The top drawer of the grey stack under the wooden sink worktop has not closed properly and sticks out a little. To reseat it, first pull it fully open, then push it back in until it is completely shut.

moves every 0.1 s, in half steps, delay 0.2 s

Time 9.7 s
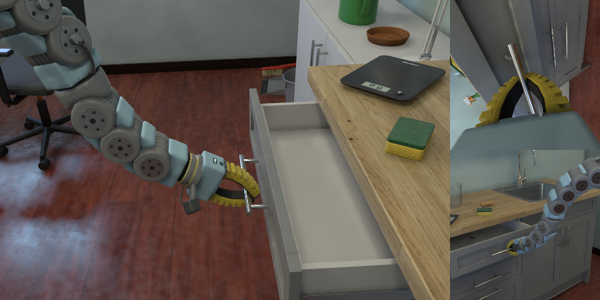C532 R506643428587550506450587498000e425559423

R422502496
R421500495e404512480
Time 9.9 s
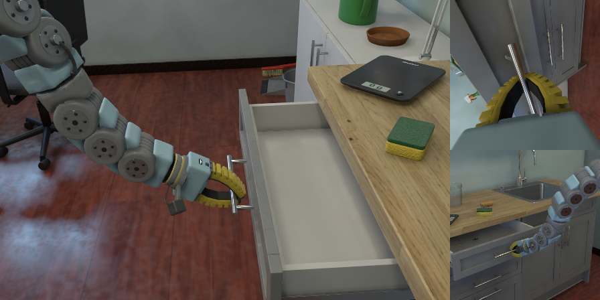C532 R501643428587550506450587498000e420560423

R424500495e403516476
R424500495e405516469
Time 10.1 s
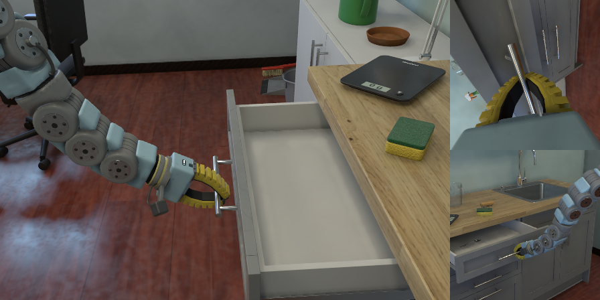C532 R493643427586550506450587498000e411561421

R421502495e407514468
R421502495e414514467
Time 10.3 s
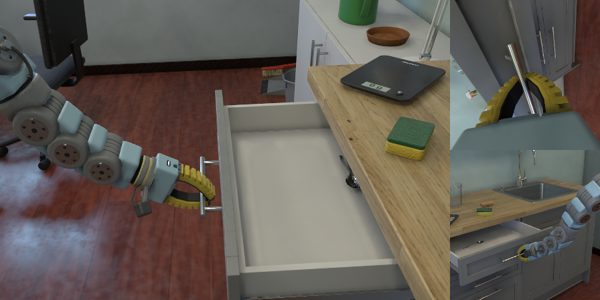C532 R483643427586550506450587498000e396563417

R418500495e413512463
R410500494e413512463
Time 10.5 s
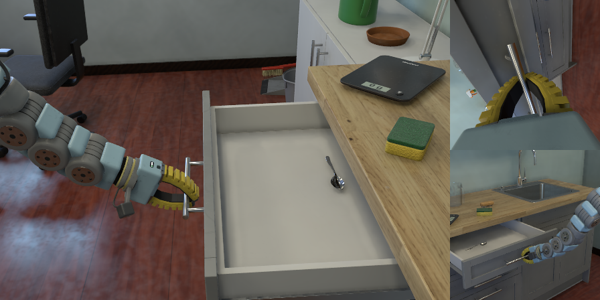C532 R477643427587550506450587498000e391564415

R402500494e412508461
R400500494e416500463
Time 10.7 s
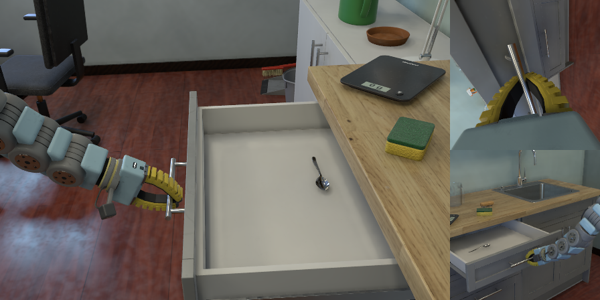C532 R466643426586550506450587498000e377565409

R410500494e430496474
R425500494
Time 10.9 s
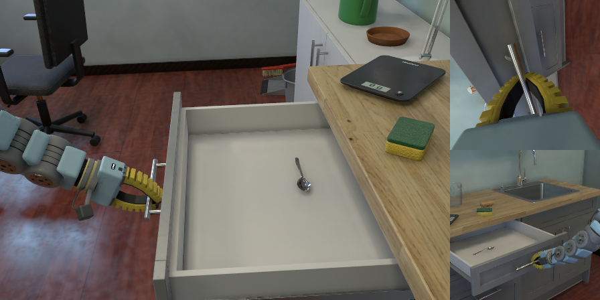C532 R458643426587550506450587498000e373566407

R442500496
R456500497
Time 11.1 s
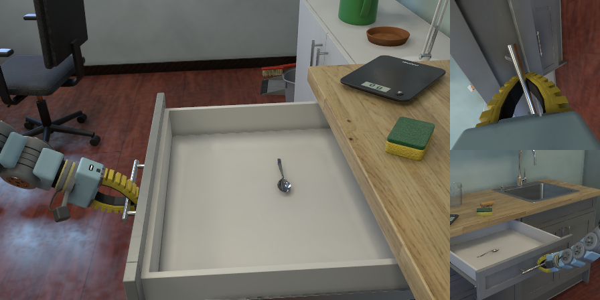C532 R448643425586550506450587498000e364565404

R466500497
R472500497
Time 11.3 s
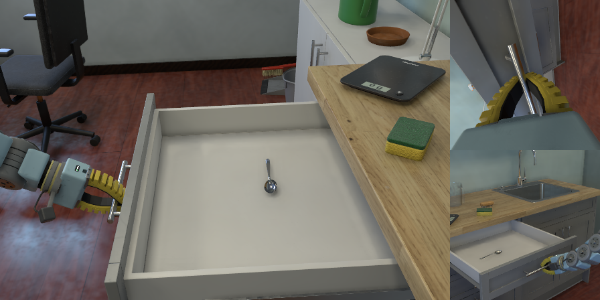C532 R442643425587550506451587498000e360564403

R475500497
R475502497
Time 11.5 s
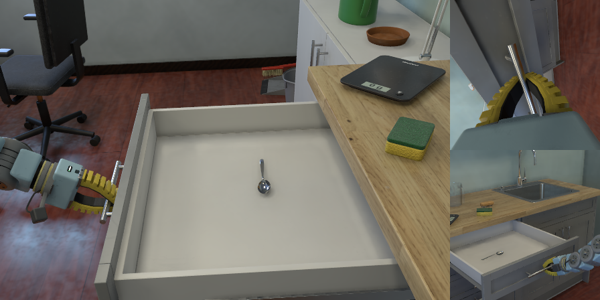C532 R440643425587549506451587498000e357564403

hold
hold
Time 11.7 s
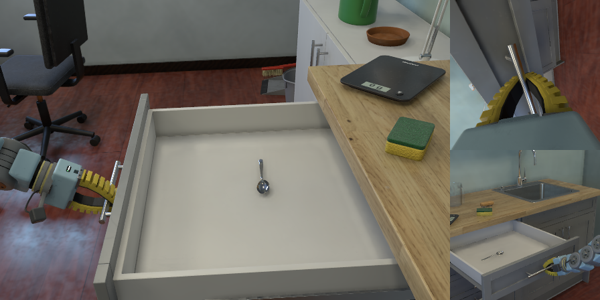C532 R440643425587549506451587498000e356563403

R487502497500498500511
R502500499
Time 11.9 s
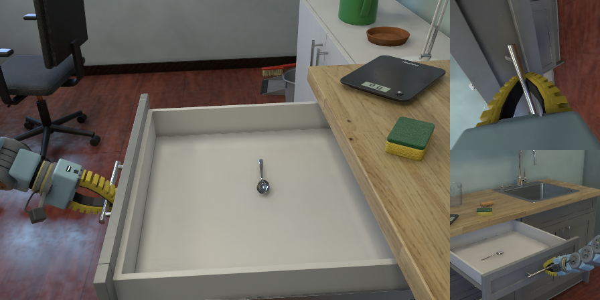C532 R440643425587549506451587498000e356563403

R528500500500500500500
R563498505
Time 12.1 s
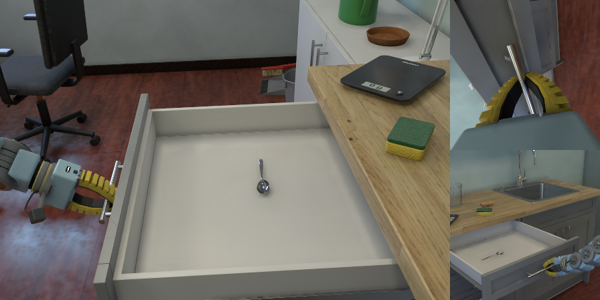C532 R438643424587550506450587497018e356564402

R581500504
R600500506
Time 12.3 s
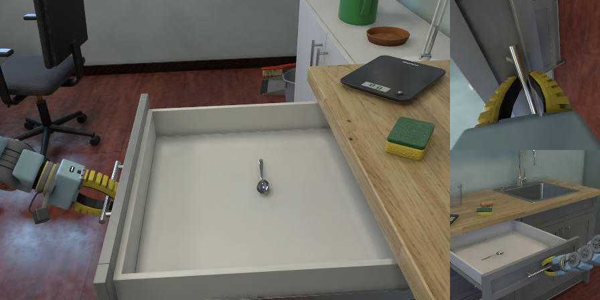C532 R442643425587549506451587498017e358564403

R610498505
R612498507
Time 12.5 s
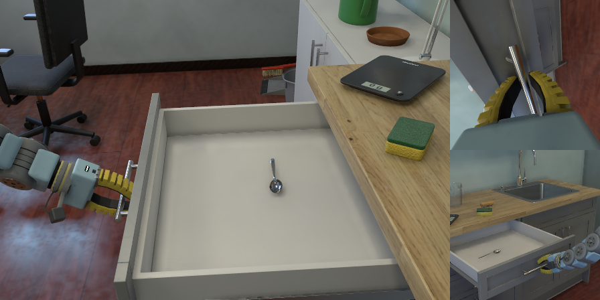C532 R451643425587549506451587498018e363565404

R609498507
R608498505
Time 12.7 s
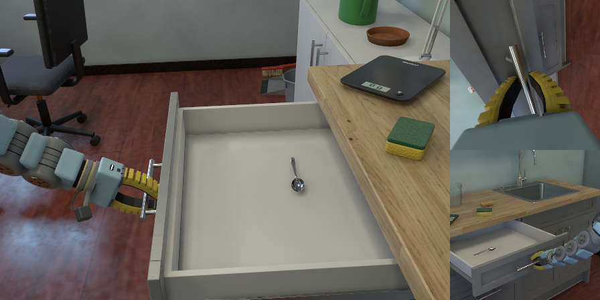C532 R466643426587549506451587498018e376568406

R606498506
R606498506
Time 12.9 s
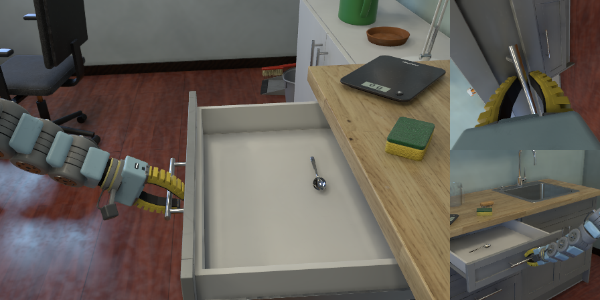C532 R478643426587549506451587498018e385570407

R608498505
R608498505
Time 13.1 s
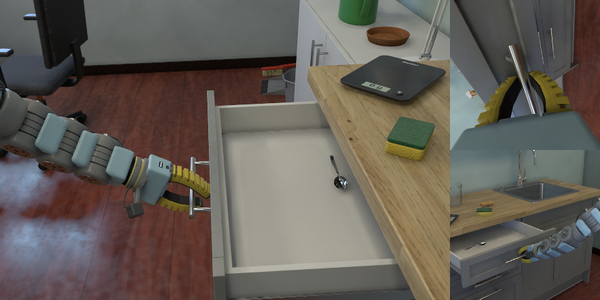C532 R486643427587549506451587498018e390571408

R608498505
R606498506
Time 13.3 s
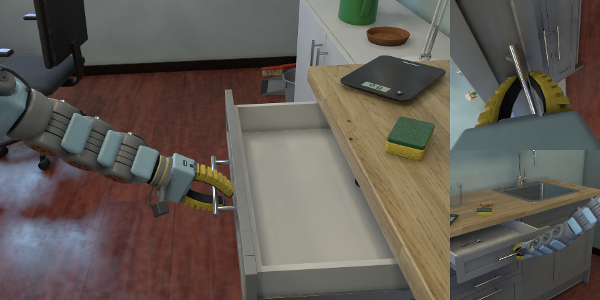C532 R498643427587549506451587497018e400573409

R598498506
R585498506
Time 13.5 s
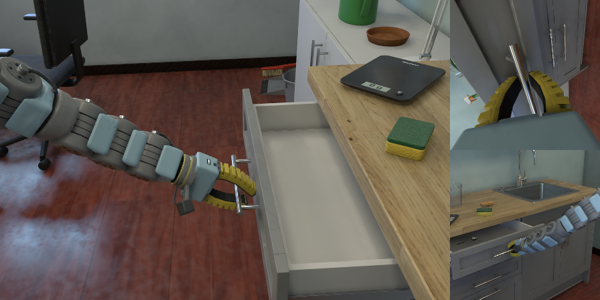C532 R510643428587549506451587498017e410574409

R573498505
R568498504
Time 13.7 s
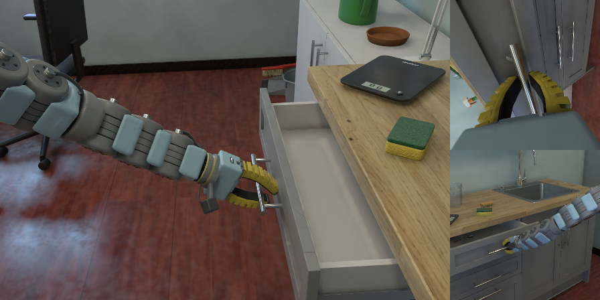C532 R520643429587549505451587497018e421575408

R563500505
R561500505
